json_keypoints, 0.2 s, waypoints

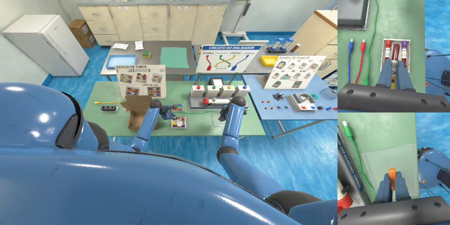R 561 -251 945, 0 0 -100, -95 -31 0, 13. L 470 103 932, 22 -48 -85, -97 -22 -12, 15. Base. Camera 92 20 1714, 45 15 -88, 31 -95 0
{"right": {"points": [560.2, -251.4, 1065.2, 576.3, -246.0, 945.3, 544.8, -256.2, 945.2]}, "left": {"points": [443.7, 161.1, 1033.4, 452.8, 99.2, 929.5, 486.4, 106.7, 933.8]}, "base": [0.0, 0.0, 0.000]}

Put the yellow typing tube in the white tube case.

{"right": {"points": [560.2, -251.5, 1065.4, 570.2, -248.0, 945.4, 551.0, -254.2, 945.3]}, "left": {"points": [456.5, 127.0, 1000.3, 460.6, 65.2, 896.3, 491.0, 74.6, 896.8]}, "base": [0.1, -0.1, 0.000]}
